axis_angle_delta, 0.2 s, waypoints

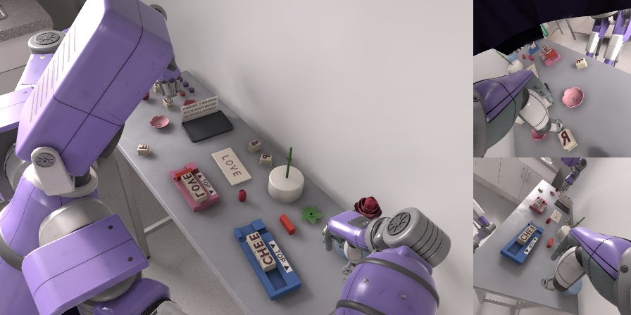R 459 -306 1013, -1 0 -100, 16 99 0, 24, tips 15 20 124, 15 75 125, 6 43 74, -10 40 66. L 473 393 949, -1 -1 -100, 17 99 -1, 24, tips 15 -20 124, 15 -74 125, 6 -43 74, -10 -40 66. Base. Camera 48 -531 1718, 42 56 -72, 81 -59 1

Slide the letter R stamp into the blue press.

right position: 0.0 0.0 -0.1; rotation: -0.16 0.99 0.02 0.1; gripper: 2.4; thumb: 0.0 0.0 0.0; index: 0.0 0.0 0.0; middle: 0.0 0.0 0.0; ring: 0.0 0.0 0.0
left position: 1.8 3.0 -1.1; rotation: 0.10 -0.08 0.99 5.6; gripper: 2.4; thumb: 0.0 -0.1 0.0; index: 0.0 0.0 0.0; middle: 0.0 0.0 0.0; ring: 0.0 0.0 0.0
